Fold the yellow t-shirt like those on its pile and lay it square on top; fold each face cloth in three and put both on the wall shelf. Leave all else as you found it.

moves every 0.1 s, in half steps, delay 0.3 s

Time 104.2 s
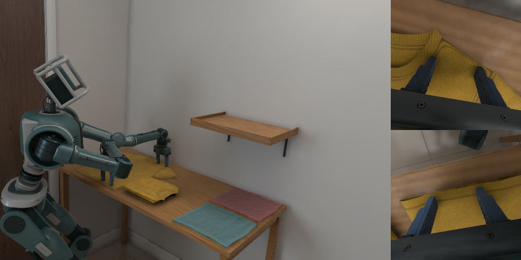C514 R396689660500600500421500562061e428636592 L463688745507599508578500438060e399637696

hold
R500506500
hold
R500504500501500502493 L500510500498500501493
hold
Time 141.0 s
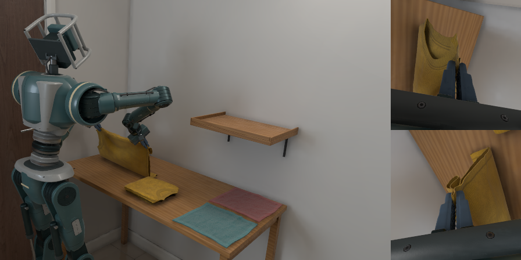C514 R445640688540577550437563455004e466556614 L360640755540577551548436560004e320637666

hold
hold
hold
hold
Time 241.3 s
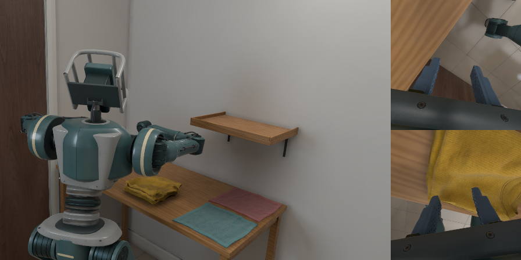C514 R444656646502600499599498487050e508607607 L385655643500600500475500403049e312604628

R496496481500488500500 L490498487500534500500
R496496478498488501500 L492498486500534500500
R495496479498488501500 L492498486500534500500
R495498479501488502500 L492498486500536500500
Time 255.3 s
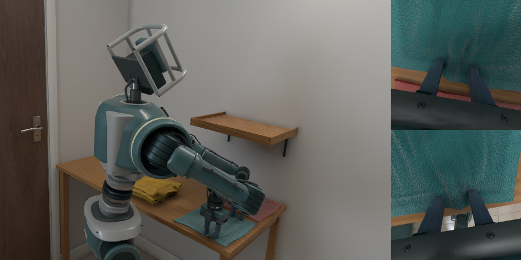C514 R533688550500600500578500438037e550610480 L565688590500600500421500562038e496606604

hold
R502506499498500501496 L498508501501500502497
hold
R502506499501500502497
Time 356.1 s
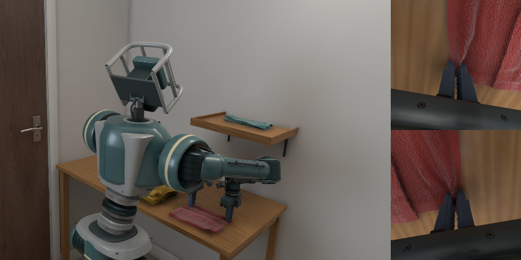C514 R554688584501600501562499579006e573599518 L512688613500600501438501422005e438623627

R493472490505500496500 L491474492506500495500
R489470486506500495500 L490472490506500495500
R487466480508500494500 L488470484508500494500
R482464476508500494500 L485468479508500494500
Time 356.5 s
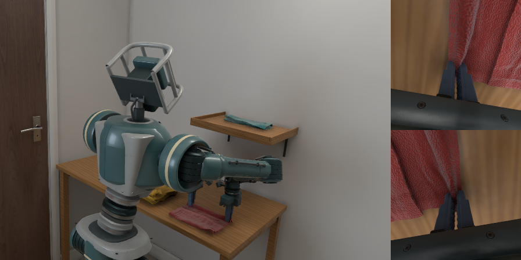C514 R554686583501600501562498578006e573598517 L511685612501600501438502421005e437622628

R480468473508500494500 L482470476510500493500
R479472471510500493500 L480474473510500493500
R476478468508500491500 L479480471510500493500
R475482466508500491500 L479486471508500494500
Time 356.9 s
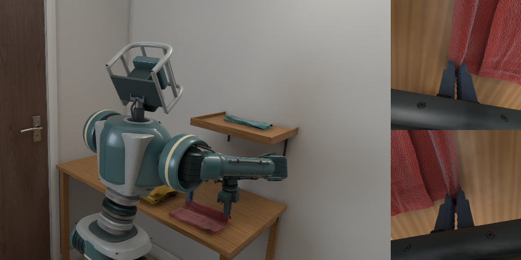C514 R551679579505600507562491578006e576593512 L508679609506600507439509422005e433620630

R475490466508500494500 L477492472508500494500
R475496466508500494500 L476496471510500493500
R476504468510500493500 L479502471510500493500
R476508468510500493500 L480508473508500494500
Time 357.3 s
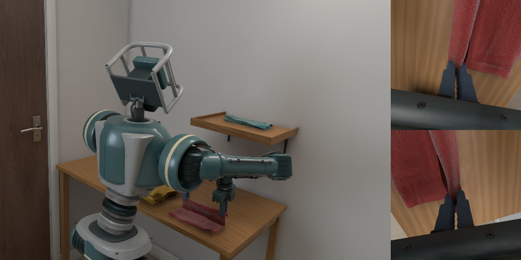C514 R545673572511598515561482577006e578590505 L503674603512598514440518423005e430620631

R477516469508500494500e499512496 L481514474508500494500
R480522473507500492500 L482520476508500494500
R483524480507500492500 L486522481508500494500
R488524484508500494500 L489522486509500496500
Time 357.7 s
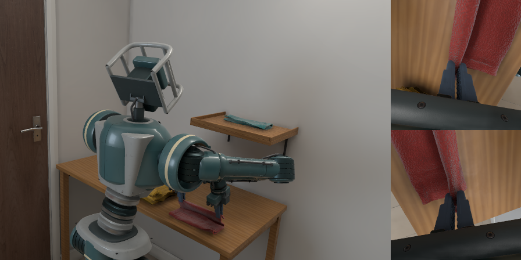C514 R540674566515597520560474576006e578592502 L499674597516597520441526424005e428622630

R492522489506500495500 L492520489506500495500
R496520491505500496500 L494518492505500496500
R495516494503500498500 L495516496503500498500e499502498
R496514495 L498514497503500498500
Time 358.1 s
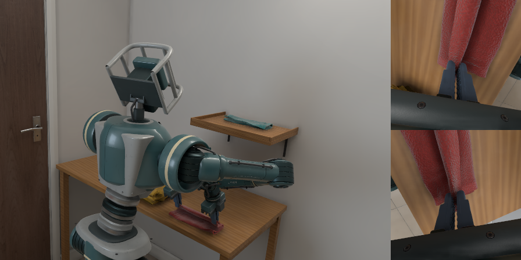C514 R536678561520594526558467574006e578596502 L496679593520594526442533426005e427626629

R499508498502500499500
hold
hold
R501500502500502500511 L500498500500502500511
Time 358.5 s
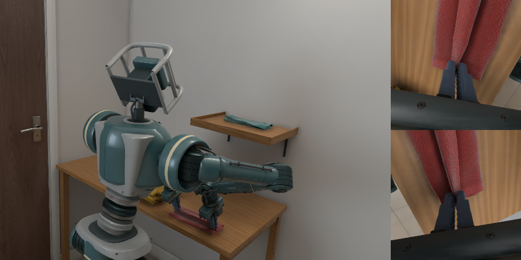C514 R535682560522593528558464573006e578599502 L495682592523593529443537427005e427627628

R502500503500502497514 L498498501500502500515
R501500504499500498500 L497500500
R498500501497500502500 L496500495498500501500
R496500495496500505500 L494500492496500505500
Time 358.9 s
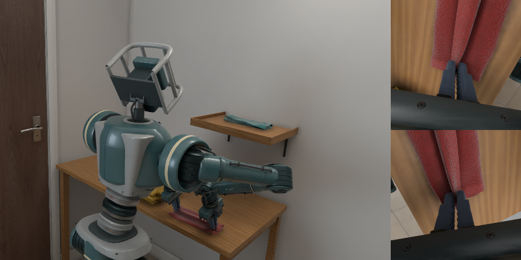C514 R536682560523593529558463573014e578600503 L495682592523593529442537427013e427627628

R494500492494500505500 L493500490493500508500
R492498489492500506500 L490500487492500506500
R489496488492500506500 L489498486492500506500
R488496487490500507500 L489496486490500507500
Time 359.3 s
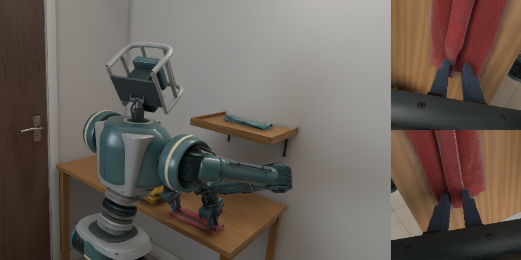C514 R535682560521594527559466573020e578599503 L494682591521594527441534427020e427627628

R489494486490500507505 L490494487489500508504
R492492489489500508500 L492492489489500508500
R494488492489500508514 L493488490489500508513
R496482495490500507500 L494482492490500507500
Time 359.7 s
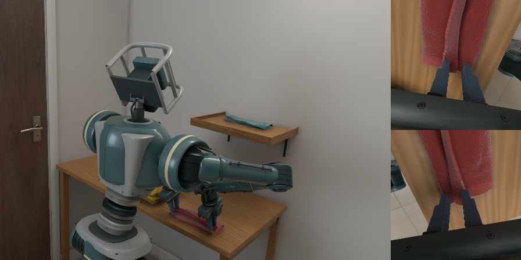C514 R533682557517596520560474575020e578598503 L492682588516597521440526425020e427627628

R499476498493500508513e502476499 L496476495492500506513
R501474502495500506500 L500472500494500505500
R504474505495498504509 L504474505495500504509
R505480506 L505480506
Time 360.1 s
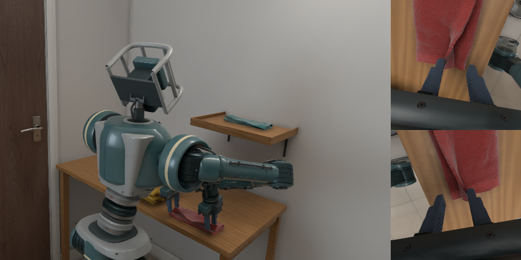C514 R532679556512598514561482577035e578596502 L490679586511598514439518423035e427626628

R505486506498500501500 L505488506
L502494503
hold
hold
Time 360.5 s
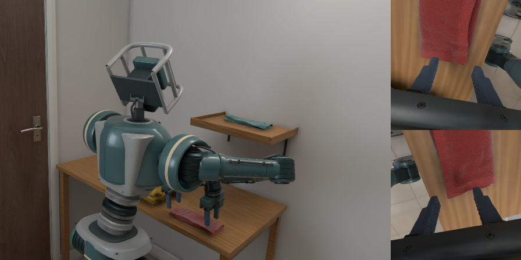C514 R532674556509599511561486578053e579591502 L491674587509599511438514423053e428624629

hold
R500506500 L500508500
R500514503 L502516499
R498524504 L500524497
R496530505 L501530494
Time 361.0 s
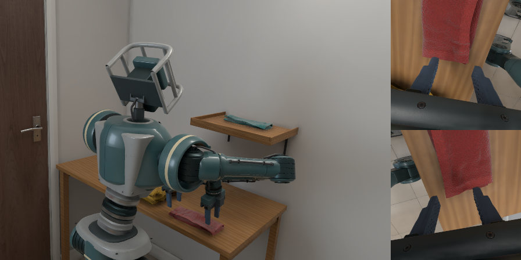C514 R533673557508599511562487577053e579591502 L491673587509599511438514423053e428623630

R498532504502500499500 L502534496
R498532504 L503532498
R497526502 L502526496
R498518501 L500520497501498502500
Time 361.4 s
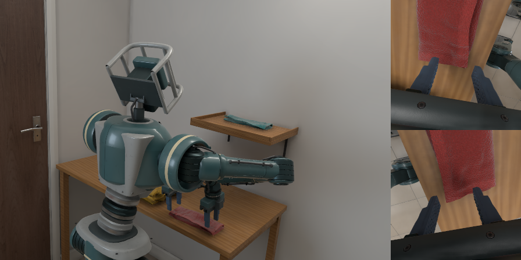C514 R532679558509599511562486578053e578595504 L491679587509599511438514423053e428626628

R501508502 L500510500
R500504500
hold
hold
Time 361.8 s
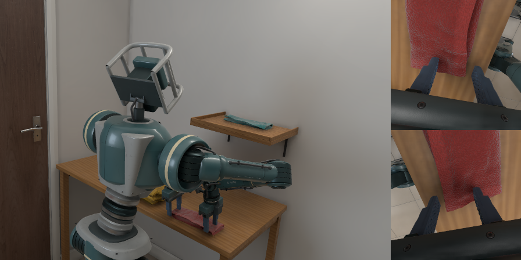C514 R532683558509599511561486578053e577597505 L492683586508599511439514422053e428628627

hold
L500502500
R500502500
R501504502 L500504500
L500504500
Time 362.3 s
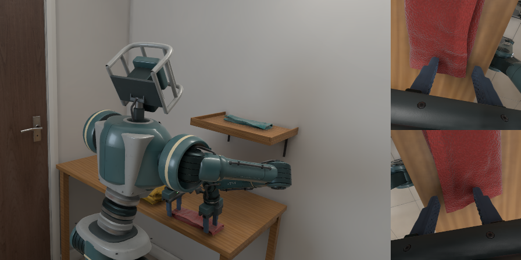C514 R532684558509599511561486578053e577598505 L492684586508599511439514422053e428628627

R500504500 L500504500
R500504500 L500504500
L500504500
R501502502 L500504500
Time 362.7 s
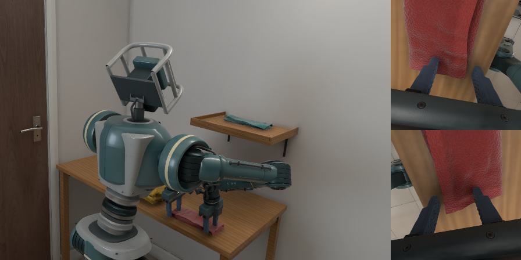C514 R532684558509599511561486578053e577598505 L492685586508599511439514422053e428628627

R500504500 L501504502
R500504500500500500495 L501504502500500500495
R500504500
R501504502500500500495 L500502500500500500495
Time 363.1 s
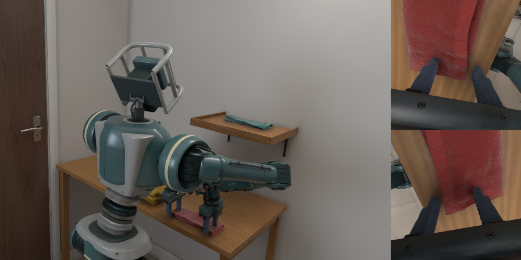C514 R532685558509599511561486578053e577598505 L492685586508599511439514422053e428629627

L500504500
R500502500
R500502500 L500504500
R500504500 L500504500
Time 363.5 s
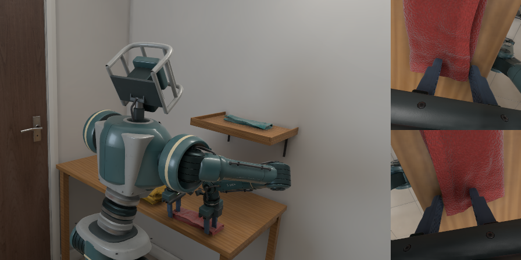C514 R532686558509599511562486578043e577599505 L492686587508599511439514422043e428629627

R501504502 L500504500
R500504500 L500504500
R500504500
R500504500
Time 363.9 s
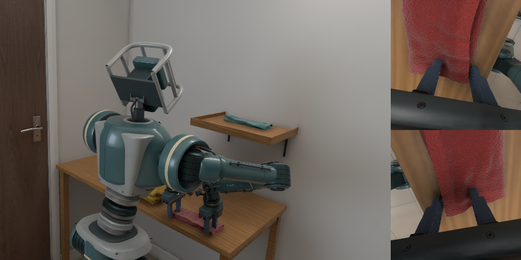C514 R532686558509599511561486578043e577599505 L492687587508599511439514422043e428629626

R500504500
R500504500
hold
L500504500
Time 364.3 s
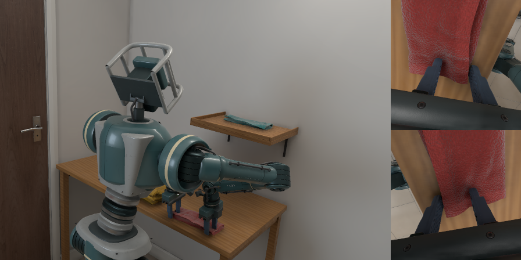C514 R532687558509599511561486578043e577600506 L492687587508599511439514422043e428629626

hold
R500504500 L500502500
hold
hold
hold
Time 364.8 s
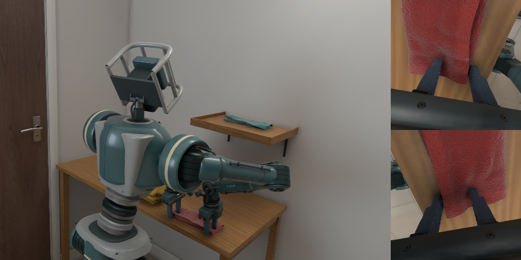C514 R532687558509599511561485578043e577600506 L492687587508599512439514422043e428629626

L500504500
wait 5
R501504502
hold
R500502500
hold
hold
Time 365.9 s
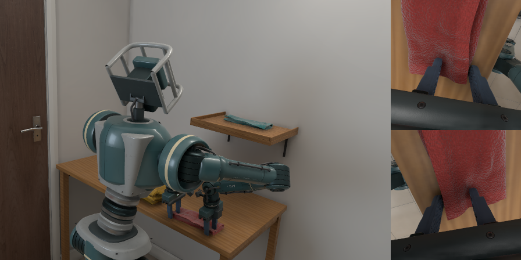C514 R532688558509599511561485578042e577600506 L492687587508599512439514422043e428629626

hold
hold
R501504502
hold
R500502500
R500502500
hold
hold
R500504500
hold
hold
hold
L500504500
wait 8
R500504500498500501495 L500502500500500500495
hold
L500504500
hold
hold
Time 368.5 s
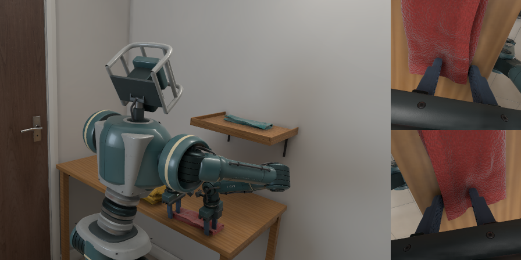C514 R533688559509599511561485578038e577600506 L492687587508599512439515422041e428629626

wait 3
L499502498
hold
L500504500498500501497
R499502498 L500504500498500501496
hold
R500504500 L499502498498502501503
R500504500500500500495 L499504498498502501497
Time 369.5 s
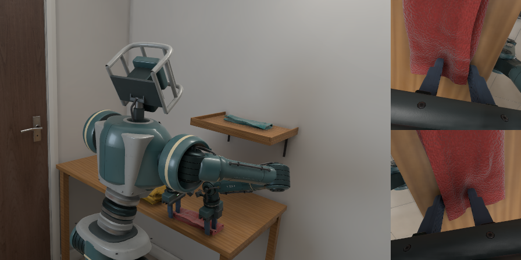C514 R533688559509599511561485578038e577600506 L492687587509599512439515422036e428629626

L499504498
R499504498
hold
R499504498498500501494 L499502498498500501496
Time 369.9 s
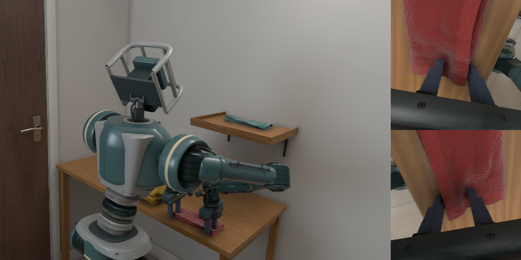C514 R533688559509599512561485577036e577600506 L492687587509599512438515423033e428629626

hold
L499504498498500501497
hold
R499504498498500501495 L499504498498500501497
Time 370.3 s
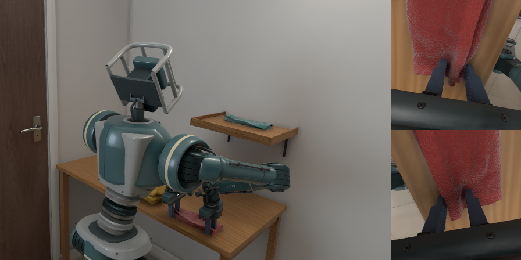C514 R533688559510599512561485577028e577600506 L492687587509599512438515423028e428629626

hold
R499504498498500501494 L497504500498500501494
hold
R500504497498500501494 L497504500498500501494
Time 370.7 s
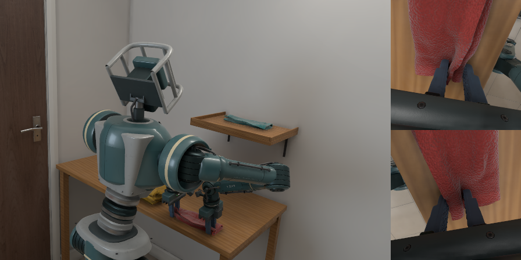C514 R533687559509599512561485577023e577600506 L492687587509599512439515422023e428629626

hold
R500504497498500501493 L499504498500500500492
R500504497498500501493 L499504498500500500492
R499504498500500500495 L497506500500500503494
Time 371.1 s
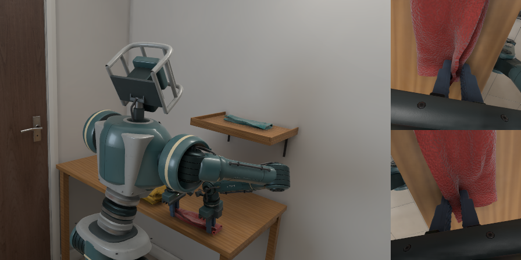C514 R533687559509599512561485577015e577600506 L492687587509599511439514422015e427629627

R499506498500500500495 L497504500500500503494
R500504497498500501495 L497504500498500501494
R500504497
hold
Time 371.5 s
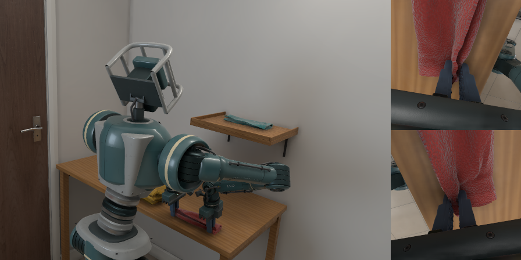C514 R532687559509599512561485577010e577600506 L492686586509599512439515423011e428629626

L497504500
hold
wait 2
R499500498 L497500500
R499488498e500486503 L497490500e500486500
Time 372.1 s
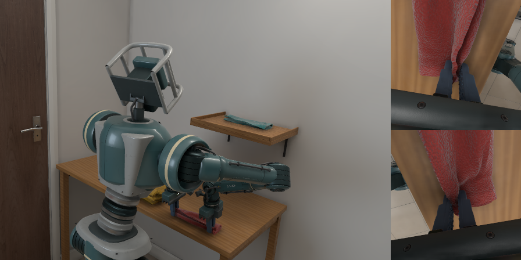C514 R532687559509599512562485577009e577600505 L492686586509599511439515423011e427629627

R499472498e500470503 L498474501e500470500
R500456500e500458500 L498456501e500458500
R502450499e502456499 L498450501e500456500
R503456500e500458500 L500456500e500458500
R501458502e500460500 L500460500e502458499
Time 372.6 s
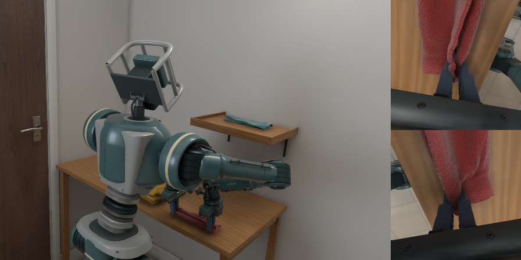C514 R532683559509599511562486578009e577594506 L492682586509599511438514422010e427624627

R500458500e498458501 L500458500e502456499
R500456500e500456500 L498456501e500456500
R502460499e498458501 L500458500e500458500
R500464500e498460501 L501462502e500460500
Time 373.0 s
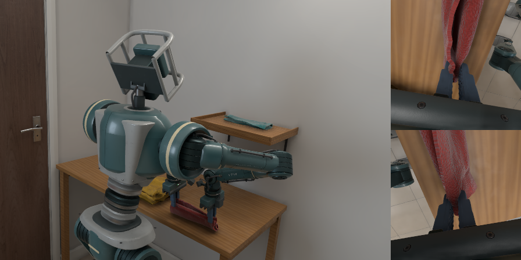C514 R532673559509599511562486578009e577585505 L492672586509599511438514422010e428614627

R500472500e498466504 L500474500e500464497
L498488501e498480497
hold
L500500500
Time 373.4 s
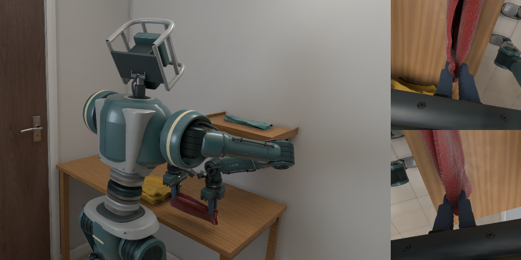C514 R532666559509599511562486578009e577578505 L492664586509599511438514422010e428608627

hold
R502498499
hold
hold
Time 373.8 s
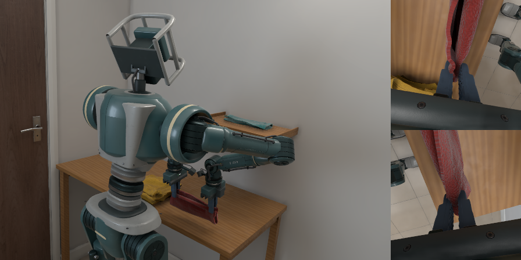C514 R532664559509599511561486578009e577576506 L492663586509599511438514422010e427605626

hold
hold
hold
R499492498500496497500 L504496505502496499500
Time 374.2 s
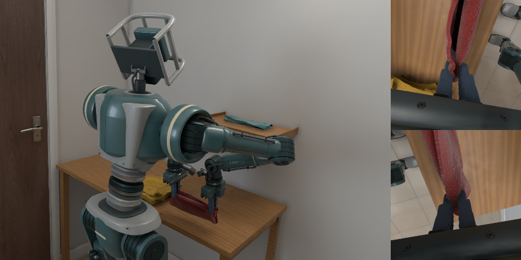C514 R532664559509599511562486578009e577576506 L492663586509599511438514422010e427605626

R497482500504494495500 L507490510503494498500
R498474501506496495500 L508480511506496495500
R504468505508500494500 L509470508510500493500
R508460507511502492500 L510460510512502493500
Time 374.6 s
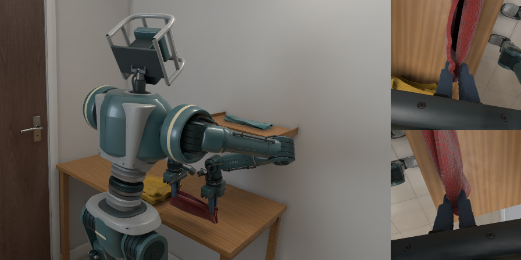C514 R532663558510599512560485579009e577575506 L492662587509599512440515422010e427605627

R509454508513504490500 L511454514514502492500
R511446512516504488500 L513446518516502488500
R512440516516502485500 L514438519518502487500
R514434519516500485500 L515434521518502487500
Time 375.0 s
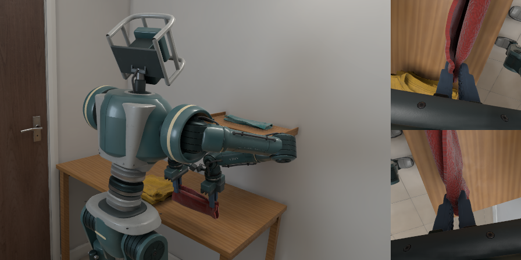C514 R533657559514598517559478578009e578573504 L494657589513598518441522423010e429603627

R517434520516500485500 L517434520518500487500
R518434521518500487500e504466495 L518434521518500487500
R518434524518500487500e500464497 L518432524518500487500e511486504
R518434524516500488500e500466497 L516434525516500488500e514462512
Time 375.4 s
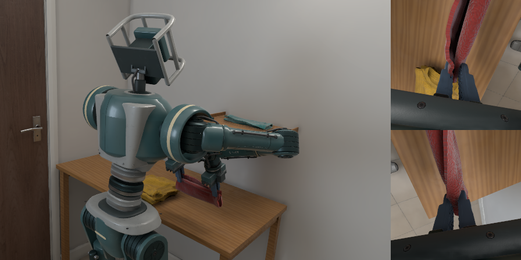C514 R535644562523593528558464573009e578568502 L497644593522593528442536427010e431599630

R516434525516500488500 L516434525516500488500e519440518
R517434522513500488500 L517432522516500488500e521422522
R514432519513500488500 L514430519514500489500e519416518
R512430516514500489500 L513428518513500490500e515408516
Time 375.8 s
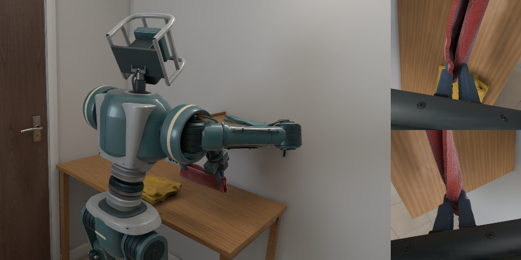C514 R539630567531587539554450568009e579561501 L501630597530587539446550432009e434593631

R511430514513500490500 L511428514513500490500e513408510
R510428513513500490500 L510428513513500490500e509408506
R510428513513500490500 L508428511513500490500e502408503
R507428512513500490500 L507428512511500492500e497428500
